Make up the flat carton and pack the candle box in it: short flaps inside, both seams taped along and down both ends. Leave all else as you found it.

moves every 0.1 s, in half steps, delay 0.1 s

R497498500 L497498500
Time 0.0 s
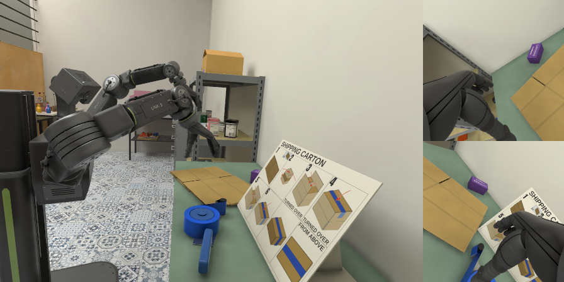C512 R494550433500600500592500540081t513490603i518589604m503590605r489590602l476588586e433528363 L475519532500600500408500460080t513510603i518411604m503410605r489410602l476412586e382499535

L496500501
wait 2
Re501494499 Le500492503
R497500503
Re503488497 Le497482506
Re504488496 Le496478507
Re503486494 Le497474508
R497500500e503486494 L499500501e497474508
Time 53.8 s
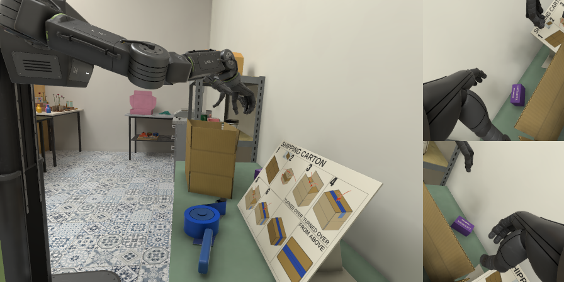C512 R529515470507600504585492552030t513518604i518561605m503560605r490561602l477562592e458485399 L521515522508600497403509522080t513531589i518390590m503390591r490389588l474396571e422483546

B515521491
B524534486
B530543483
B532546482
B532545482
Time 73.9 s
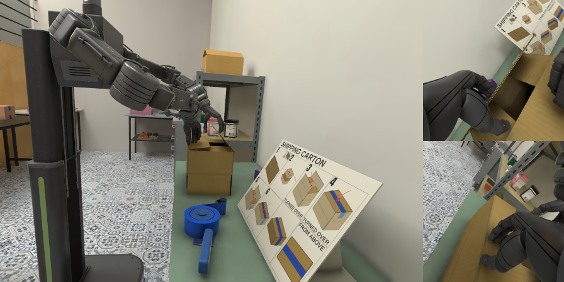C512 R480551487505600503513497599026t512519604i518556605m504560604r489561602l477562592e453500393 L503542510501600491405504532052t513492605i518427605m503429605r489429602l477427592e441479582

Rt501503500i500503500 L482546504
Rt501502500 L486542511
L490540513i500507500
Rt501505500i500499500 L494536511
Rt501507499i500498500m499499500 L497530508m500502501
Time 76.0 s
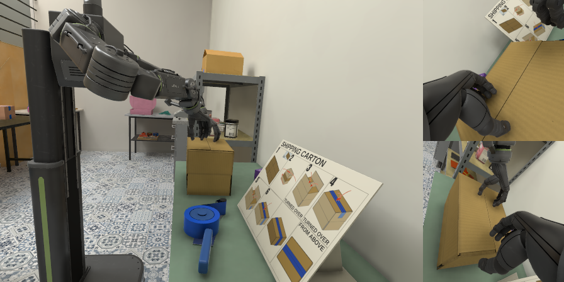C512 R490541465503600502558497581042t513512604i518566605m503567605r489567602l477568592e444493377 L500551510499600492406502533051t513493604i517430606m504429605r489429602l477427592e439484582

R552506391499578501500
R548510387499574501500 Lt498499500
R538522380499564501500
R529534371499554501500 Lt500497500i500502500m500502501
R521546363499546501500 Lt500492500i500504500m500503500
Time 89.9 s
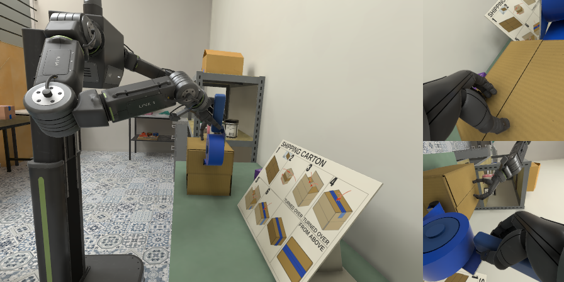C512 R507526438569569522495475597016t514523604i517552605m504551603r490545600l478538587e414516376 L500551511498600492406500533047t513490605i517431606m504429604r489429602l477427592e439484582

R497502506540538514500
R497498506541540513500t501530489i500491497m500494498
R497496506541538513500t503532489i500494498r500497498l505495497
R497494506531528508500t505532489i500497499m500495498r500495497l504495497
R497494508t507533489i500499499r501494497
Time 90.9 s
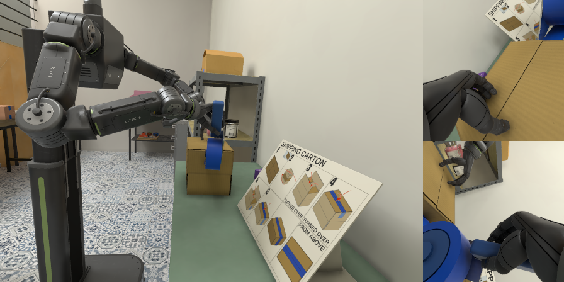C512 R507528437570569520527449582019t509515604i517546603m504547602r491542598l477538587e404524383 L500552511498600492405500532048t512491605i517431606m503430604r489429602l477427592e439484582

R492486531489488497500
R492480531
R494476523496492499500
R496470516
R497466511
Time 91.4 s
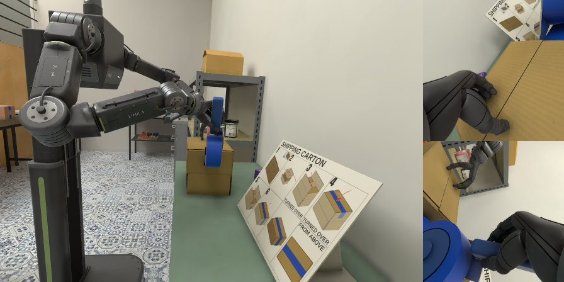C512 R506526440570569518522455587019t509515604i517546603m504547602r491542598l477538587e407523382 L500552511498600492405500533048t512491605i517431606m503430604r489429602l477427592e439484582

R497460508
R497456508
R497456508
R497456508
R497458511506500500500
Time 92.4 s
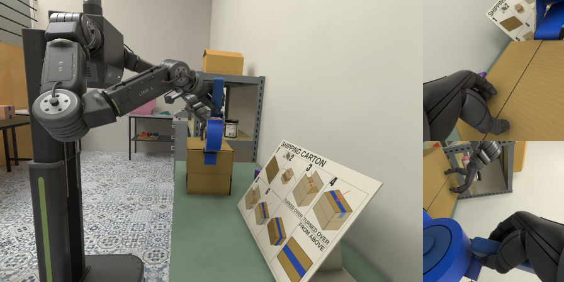C512 R506511445570570511515471594018t512518604i517548603m504548602r491542598l478537586e416518380 L500552511498600492405500532048t512491605i517431606m503430604r489429602l477427592e439484582

R493446564450492496500t503529490i500496499m500490495l505497498e606456524
R496464535t500527490
Rt495522492i500490497m500488494
R497492503
hold
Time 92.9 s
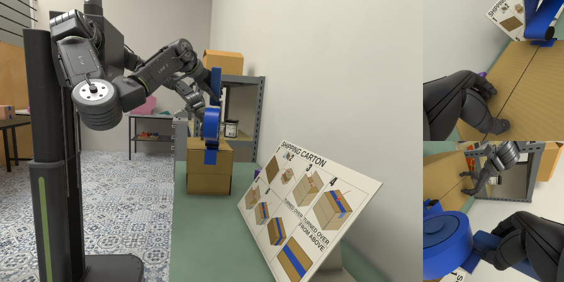C512 R505503454572569495510496599016t517523604i517552605m503550603r491542599l478536586e434511384 L500552511498600492405500533048t513491605i517431606m503430604r489429602l477427592e439484582

hold
R497490542475478497500e554454503
R496486581450460496500e600414518
R495488599442460496500e619400533
R493496589450476496500e602414545
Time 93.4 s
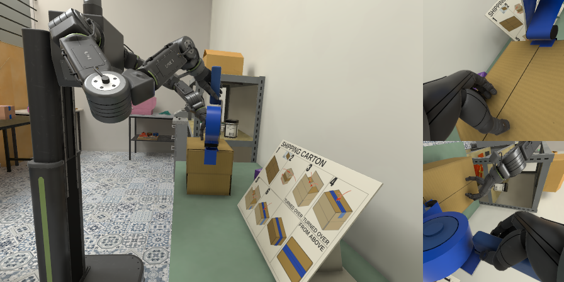C512 R505502461573568494498511599016t516522604i517552605m502550603r491542599l478536586e441506384 L500552511498600492405500532048t512491605i517431606m503430604r489429602l477427592e439484582

R493508561469490497500e564442532
R495514534e533464515
R494512525e520474508
R494506528e521474510 L496512501
R495504540499498501500e527472518 L487496501499500499500
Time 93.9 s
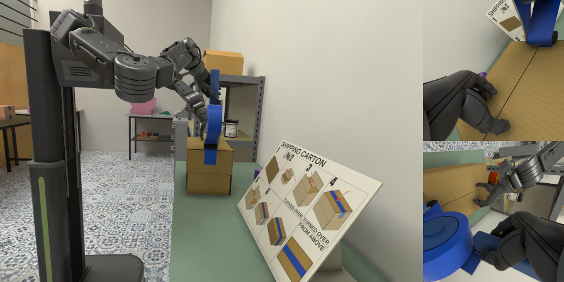C512 R504504471575565488492528596016t516522604i517552605m502550603r490542599l478536586e454495390 L500552511498600492405500533048t513491605i517431606m503431604r489429602l477427592e439484582

R496502544e528470522 L473480502497500497500
R495502545e528468525 L435476497496500493500
R492502545e527466524 L397480493494500486500t500501500i500499500
R489502545e527466527 L366496491493500482500
R489500548e528466531 L360514491493500479500
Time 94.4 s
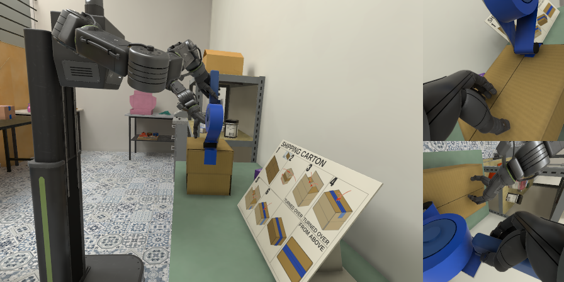C512 R503504480575565488491529595017t514520604i517550604m503549602r491542598l477536586e459488394 L489549511502600490406505532049t513491605i517430606m503430605r489429602l477427592e435484587

R492500559e533462541 L397528493
R493502569e537454554 L442538496
R492502579e538446563 L477530497
R492502582e536452569 L493520499
R489502582
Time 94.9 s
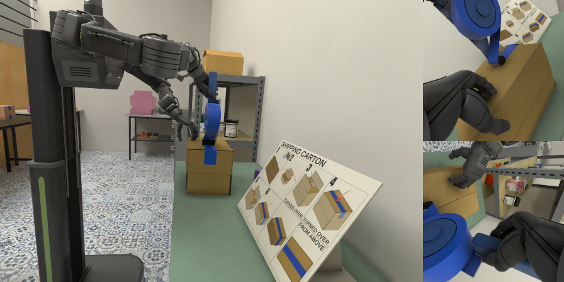C512 R502504493575565488491529595017t514520604i517550604m503549602r491542598l477536586e466480402 L474553510511599488406515532050t513492605i517430606m503428604r489429602l477427592e424492592

R489502582e524476578 Lm501501502
R490500581e520476579
R492500582e517474579 Lm501502503
R492502582
R492500582 Li500500499m501503503
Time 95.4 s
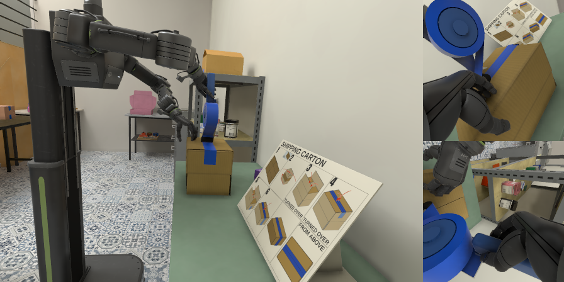C512 R500504509575565487491529595017t514520604i517550604m503549602r491542598l477536586e471473418 L474553510513598487407516532050t513492605i517429606m503428604r489429602l477427592e424492592

R490500581e506478579
R490500581e503472579 Lm501503503
R490500581e499474581
R492500574504500501500
R496500535517500503500 Li500500501
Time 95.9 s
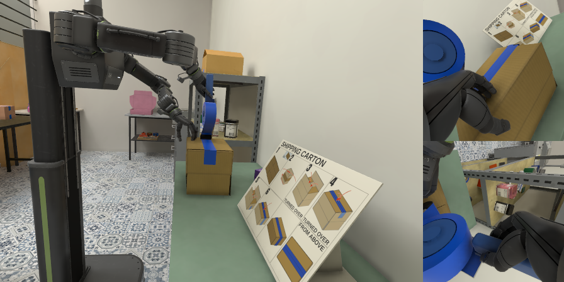C512 R498504526575565487491529595017t514520604i517550604m503549602r491542598l477536586e472469434 L474553510513598487407516532050t513492605i518429605m503429605r489429602l477427592e424493592

R501500490533500504500 Lm501502503
R504508450545500505500e495566402
R507516431551500505500e485584381 Lm500503503
R507528433547500504500e477584390
R505536446537500503500
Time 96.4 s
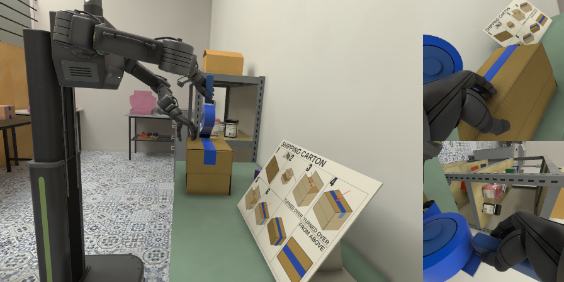C512 R498505523573569504490505599017t514520604i517550604m503549602r491541598l478536586e472476427 L474552510513598487407516532049t513492605i517429606m503430605r489429602l477427592e424492592

R504534462524500501500
R501528476514500500500
hold
R500508492 Lm500500503
Lm500500502
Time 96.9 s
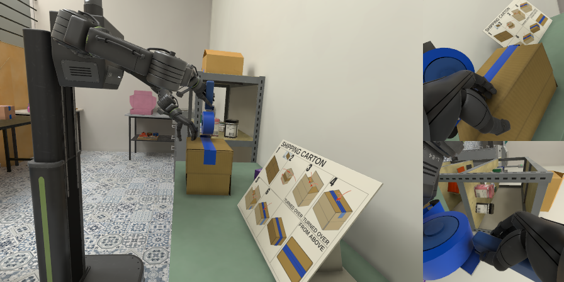C512 R499511518572568514490490599016t516521604i517551605m502549602r491541598l478535585e467487415 L474552510513598487407517532049t513492605i517429606m504430605r489429602l477427592e424492592

hold
hold
Rl505498498
hold
Rl506497497 Lm500500502
R499498496
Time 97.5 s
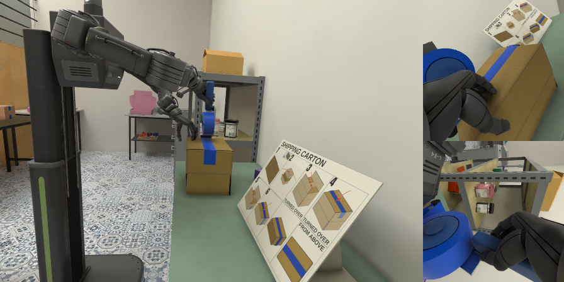C512 R499511517572568514490490599016t516521604i517551605m502549602r491541598l479535585e467487414 L474552510513598487407516532049t513492605i517429606m503430605r489429602l477427592e424492592

R500498494
Lm500500502
hold
hold
R500452494 L497502500t500503500i500497500m501496503r500497500l500498500
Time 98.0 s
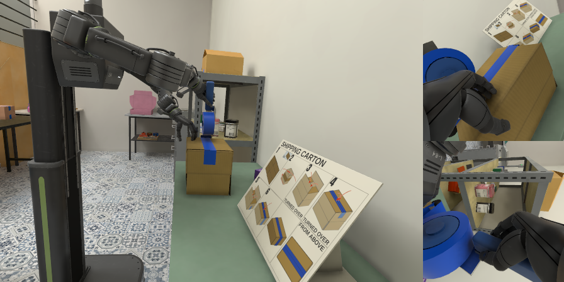C512 R499511517572568514490490599016t516521604i517551605m502549602r491541598l479534585e467487414 L474553510513598487407516532050t513492605i517429606m503430605r489429602l477427592e424492592

R500410486497500500500 L497490500t500509500i500492500m501489502r500491500l500493498
R503398455 L499484499t500514500i500486500m501481501r500488500l499489496
R504418419494498500500 L499480496t500517498i500487499m501476498r500487500l499488494
R506448380492498500500 L497478497t500517495i500483495m500482495r500484497l499486491
R509470354490498499500e458454372 L497478494500504500500t500517492i500486493m499487492r500482493l500485489
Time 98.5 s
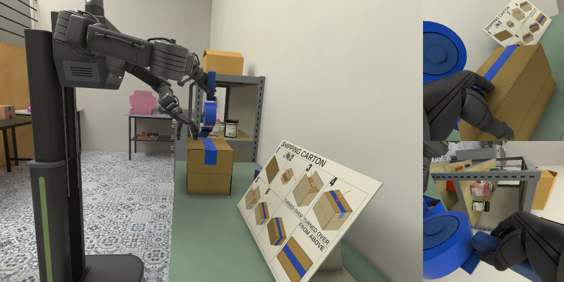C512 R500499512572568513490492599016t516521604i517551605m502549602r491541598l478534585e468479409 L474551510511599487406514532078t513505605i518416606m504412607r489418602l476417588e424491592

R512484343489498500500e444456366 L500466486504524499500t501518490i500480489m499489491r500479489l499483487
R513490339487498499500e430460366 L501456476508550500500t499516489i500480486m500490491r500482488l497484485
R516492339487498499500e417464373 L504462465514574500500t500510492m500490492e548424494
R515494337487498499500e409466382 L507480459516590499500t500505495i500494494m500493494r500494495l498494493e565412477
R515494337489498500500e403468393 L507494456516598499500t500502497i500497496
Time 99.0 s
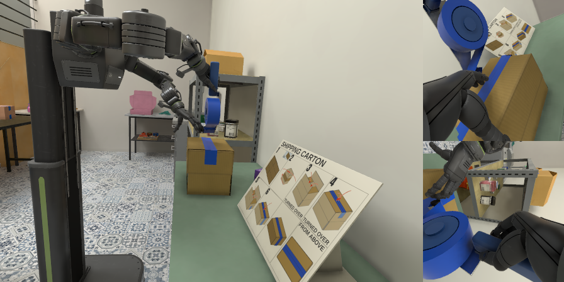C512 R503495482573568509488499599016t516521604i517551605m502549602r491541598l479534585e458471384 L474545507508599489415512552080t512529592i517393593m504394595r489391590l475396572e428484593

R515492340489498500500e401472404 L505502455516600499500t500501498
R512492351489500500500e408474423 L507502459516594499500e594370410
R512492363490500499500 L508502466516584499500
R511494370490500499500 L513504467516580496500e556456426
R512494363490498499500 L514502466516584496500e538514445
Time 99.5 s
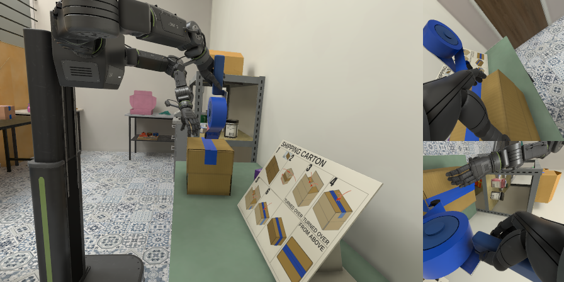C512 R506494452573568505487506599016t516521604i517551605m502549602r491541598l479534585e439465365 L474545498503600497466504594080t513531589i517390590m503389591r489389588l474395570e445462580

R511492373490498499500 L505504460516594499500e527570456
R505492412 L498504456513602501500e534566438
L497502458510592501500
L498500470507564501500
hold
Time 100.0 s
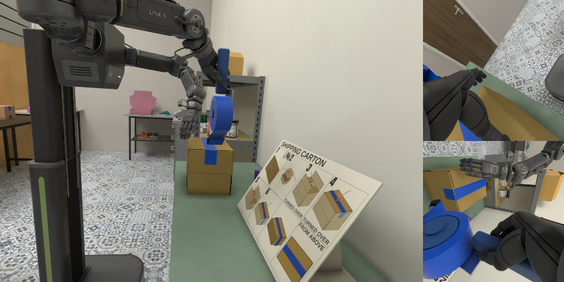C512 R509493430574568503486511598016t516521604i517551605m502549602r491541598l479534585e426463358 L477546491506600506526493596080t513531589i517390590m503389591r489389588l474395570e452467568

hold
hold
hold
hold
hold
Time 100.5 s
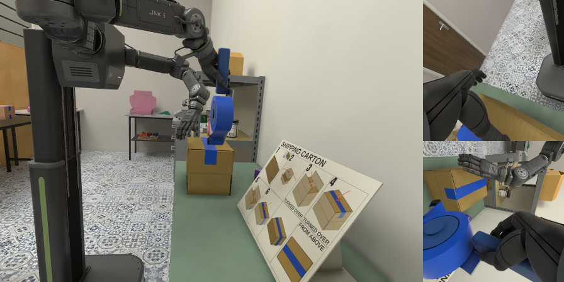C512 R509493430574568503486512598016t516521604i517551605m502549602r491541598l479534585e425464358 L477546489506600507540491591080t513531589i517390590m503389591r489389588l474395570e454469565

L496500501
R494498506 L494500503
hold
hold
hold
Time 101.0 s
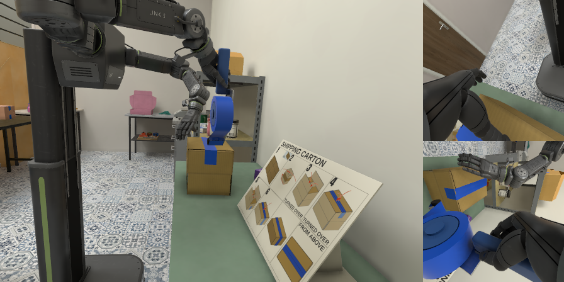C512 R509493430574568503486512598016t516521604i517551605m502549602r491541598l479534585e426464358 L477546489506600507540491591080t513531589i517390590m503389591r489389588l474395570e454469565

hold
L499520504
L499540504
L499556507
L500560506
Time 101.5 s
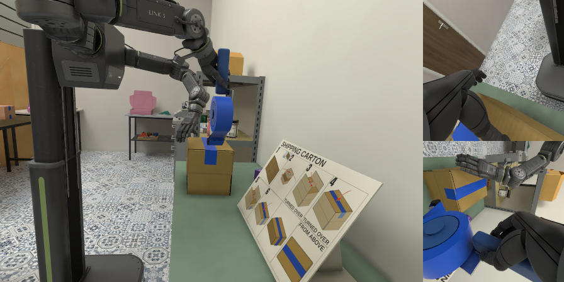C512 R509493430573568503486511598016t516521604i517551605m502549602r491541598l479534585e426464358 L477550489506600507540491591080t513531589i517390590m503389591r489389588l474395570e454471565

L504552504499492499500e500530489
L507540499499482499500
L514522486499468499500
L523512474501454499500
L537508460500434500500
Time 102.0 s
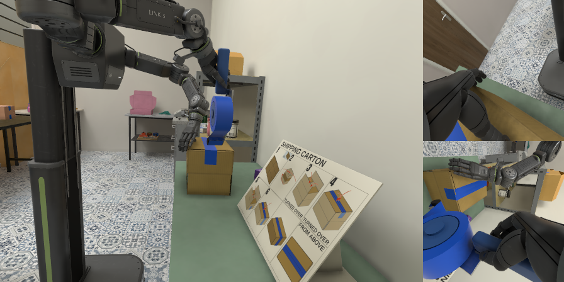C512 R508493430574568503486511598016t516521604i517551605m502549602r491541598l479534585e426464358 L479558488506600508530491595080t512532588i517390590m503389591r491388587l474395570e454476563

L551506452497418500500
L563506450497406500500t503500501e522470440
L570506454494400500500r497502502e517486446
L578504461494398500500t505500501r496503502e507526462
R497496503 L582504471494396497500r496503503e496562479
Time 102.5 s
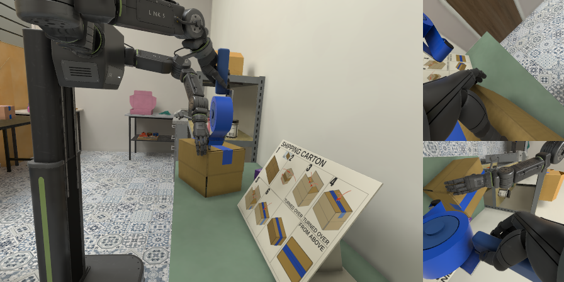C512 R509493430573568503486511598016t516521604i517551605m502549602r491541598l479534585e426464358 L490558479501599512475489596080t509531588i517390590m504389591r492387586l474395570e458470553

L589506487494392497500t506499501r495504503e493572479
L592506501496392496500t506499501r495503503e493564473
L588506514496394496500e496548467
L581506521497402494500t505499502r495503502
L567506524497416494500
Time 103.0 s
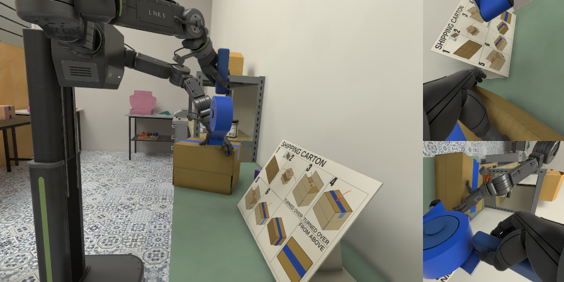C512 R508493430574568503486512598016t516521604i517551605m502549602r491541598l479534585e426464358 L507558477493599509419489558080t513532588i517390590m503389591r490388587l474395570e458479547

L551504525497434494500r496503502
L527500515499462496500
L509494506499488496500
L499480496499506496500
L496468493499514496500t502498502
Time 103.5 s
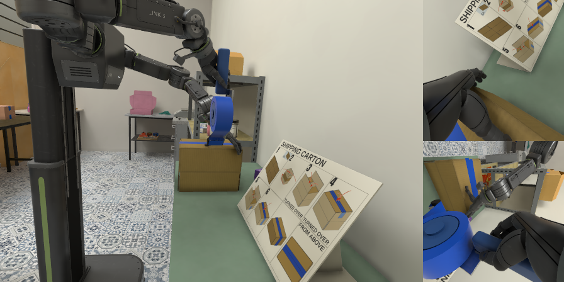C512 R509493430573568503486511598016t516521604i517551605m502549602r491541598l479534585e426464358 L514558480491599507405489530080t515532589i517390590m503389591r487390589l474395570e458482543

L496470493499512496500t500499501r500501500
Lt497500499r503498499
L494490500
Lt497501499
Lr501499499
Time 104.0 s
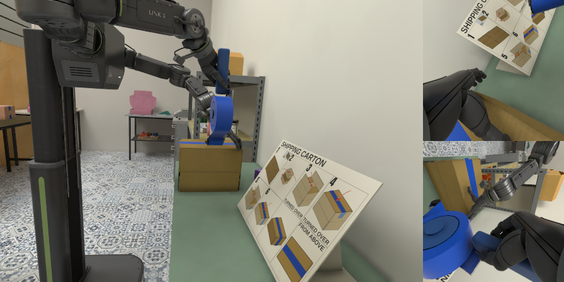C512 R509493430574568503486511598016t516521604i517551605m502549602r491541598l479534585e426464358 L514554478493600507407491536080t514531589i517390590m503389591r489389588l474395570e458480544

hold
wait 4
L473470510500520500500
L451448519500544500500e496456561
L421448529500572500500e491448583
L403466536500590500500e483454588
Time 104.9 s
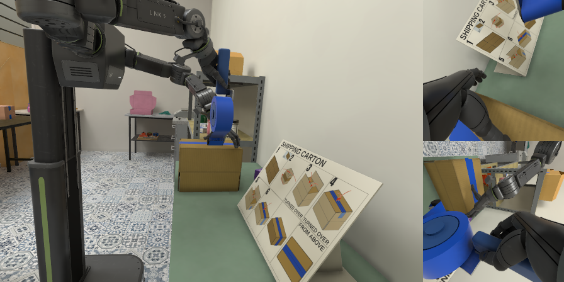C512 R509494430573568503486511598016t516521604i517551605m502549602r491541598l479534585e426464358 L510549480494600508412491547080t512531589i517390590m503389591r489389588l474395570e458478548

L388484539499602501500e478462585
L384492540499606501500
L384494540499608501500
L384496540499608501500
L384496540499608501500
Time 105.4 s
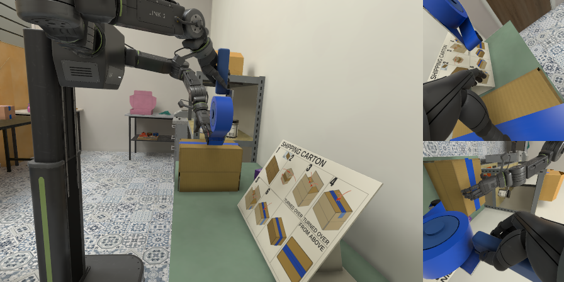C512 R509493430573568503486511598016t516521604i517551605m502549602r491541598l479534585e426464358 L490546487501599510463491592080t512531589i517390590m503389591r489389588l474395570e454470565

L384498540499606501500
L397508536499596501500
L414524530499580501500
L441548520500554503500e493536501
L468566510500528503500
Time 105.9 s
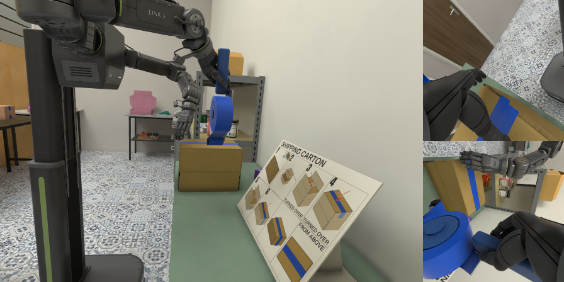C512 R509493430573568503486511598016t516521604i517551605m502549602r491541598l479534585e426464358 L470548494507599508526491596080t512531589i517390590m503389591r489389588l474395570e448473574

L489564503500504503500
L503548497500486500500
L510526482500470500500
L513512462500456500500
L520506441499440499500
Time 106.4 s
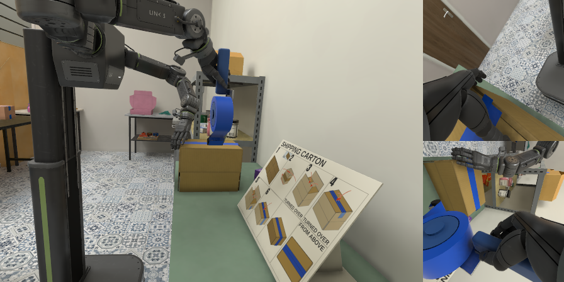C512 R509493430574568503486512598016t516521604i517551605m502549602r491541598l479534585e426464358 L469558493505599508525490596080t512532589i517390590m503389591r491388587l474395570e448478572

L532506425497424500500
L546504416497412500500r498501501
L558504416496406499500r497502501
L569504422494404497500r497502502
L579504432494402497500t502499501
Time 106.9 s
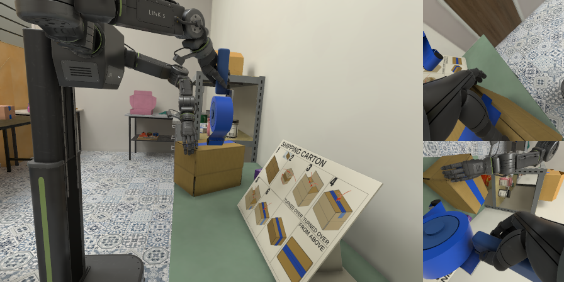C512 R509494430573568503486511598016t516521604i517551605m502549602r491541598l479534585e426464358 L477558479500599512473488596080t511532589i517390590m503389591r491388587l474395570e454479562

L590502446494400497500t503499501r497502502e505554429
L596504457496400496500
L599504471496404496500t503499501
L595504484497410494500t503499501
L582504497497422494500
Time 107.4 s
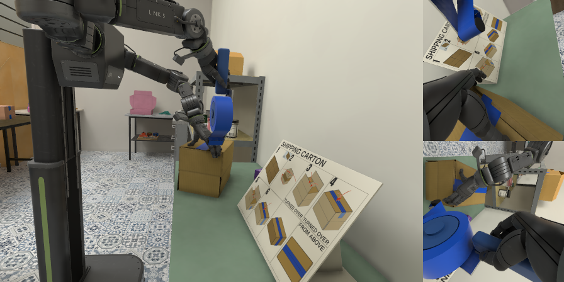C512 R509493430574568503486512598016t516521604i517551605m502549602r491541598l479534585e426464358 L495558469493599510420488559080t513532588i517390590m503389591r489389587l474395570e455488548

L565502503497438494500
L537498503497466494500r498502501
L513492499497492494500t501498502
L497478494499510496500e506486503
L493468493499516496500e507478507
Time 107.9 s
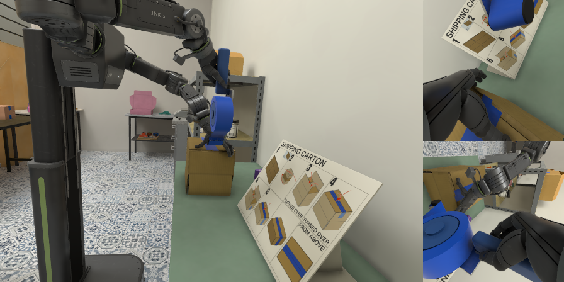C512 R509494430573568503486511598016t516521604i517551605m502549602r491541598l479534585e426464358 L505558468491599507407490534080t514532588i517390590m503389591r488390588l474395570e455491539

L493468496t500499501r501499500
Lt499501500r502499499
Lt498501499r502499499
hold
L499498501
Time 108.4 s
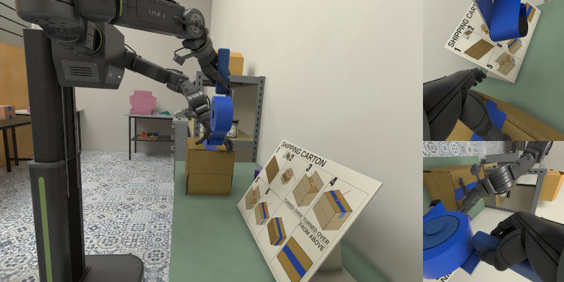C512 R509493430574568503486511598016t516521604i517551605m502549602r491541598l479534585e426463358 L504554467493600507409491540080t513531589i517390590m503389591r489390588l474395570e456488541

hold
L497484506
L494458514
L490446544496498499500
L483458585492494497500
R496504518500502500500 L479476620487490496500e472488625
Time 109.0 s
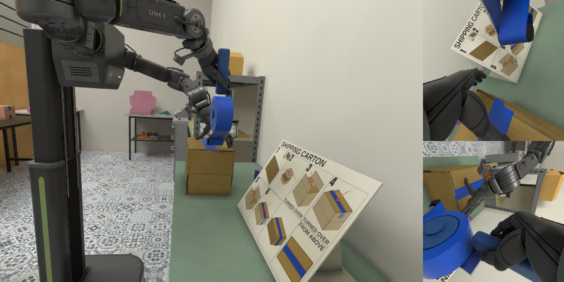C512 R509494430573568503486511598016t516521604i517551605m502549602r491541598l479534585e426463358 L504548470494600506409492540080t512531589i517390590m503389591r489389588l474395570e456486544

R497516545501504501500 L478490642486486497500e455494639
R499528569506506503500 L475494650484486496500e444492639
R499536583507506504500 L475498650484486499500
R498532574506506503500 L478508630486488497500
R496520550 L482526595490492499500
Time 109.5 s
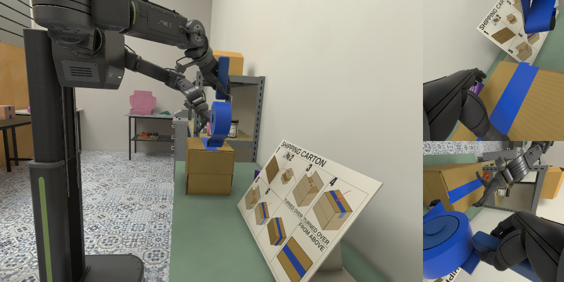C512 R509498440572569502489508599016t516521604i517551605m502549602r491541598l479534585e431465361 L500546497497600495405498532080t512531589i517390590m503389591r489389588l474395570e448484571

L486546557
L490562527
L496558510
L497540503
hold
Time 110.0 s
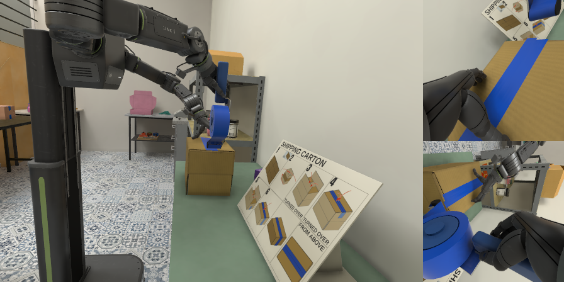C512 R509501444572569502490507599016t516521604i517551605m502549602r491541598l479534585e435467363 L499555506498600492405500530080t512531589i517390590m503388590r489389588l474395570e440488579

R497496503500500500500 Lm501503502
Lm501504503
hold
Lm501505504
Lt500500501m501505504
Re500508500 Lm501506505
Re501528504
